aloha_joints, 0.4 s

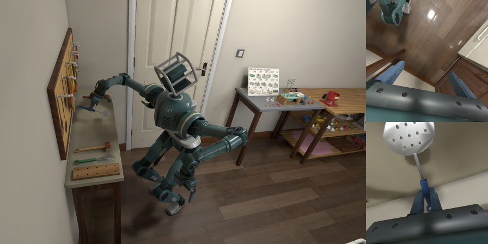R joints 92 82 -77 121 72 -92 67, 432 -408 104, 40 -23 -89, 51 86 0, 15. L joints 19 114 -27 114 109 -76 12, 317 471 58, 0 0 -100, 0 100 0, 110. Torso joints 242. Base. Camera 908 945 961, -61 -58 -54, -75 64 15
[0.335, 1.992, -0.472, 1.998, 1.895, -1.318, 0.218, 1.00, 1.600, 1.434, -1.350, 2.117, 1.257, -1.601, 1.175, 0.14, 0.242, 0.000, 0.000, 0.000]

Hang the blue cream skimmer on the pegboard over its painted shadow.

[0.337, 1.994, -0.469, 1.997, 1.901, -1.323, 0.216, 1.00, 1.724, 1.144, -1.422, 2.285, 1.018, -1.818, 1.592, 0.01, 0.239, 0.000, 0.000, 0.000]
